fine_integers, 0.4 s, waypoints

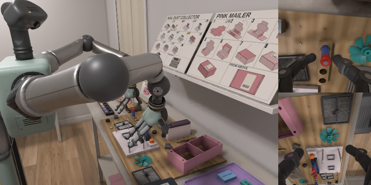R 464 -264 174, 1 25 -97, -100 1 -1, 76, tips 0 -48 145, 23 103 129, 0 46 146, -23 100 131. L 573 250 72, 0 0 -100, 100 -1 0, 29, tips 0 24 145, 23 -102 129, 0 -23 146, -23 -99 132. Base. Camera 145 -936 614, 35 88 -32, 92 -39 -4
46429,-26431,17401,-20718,20958,2542,7568,0,-4764,14480,2303,10285,12876,0,4574,14631,-2303,10024,13132,57283,25002,7181,-22335,-22090,-23,2930,0,2406,14478,2303,-10245,12876,0,-2294,14615,-2303,-9886,13248,0,0,0

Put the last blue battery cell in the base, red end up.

46442,-26441,17390,-20716,20957,2548,7581,0,-4807,14489,2303,10310,12848,0,4583,14623,-2303,10307,12881,57297,25009,7192,-22331,-22083,-9,1899,0,1767,14478,2303,-10182,12950,0,-1728,14615,-2303,-10233,12902,-4,-5,-1
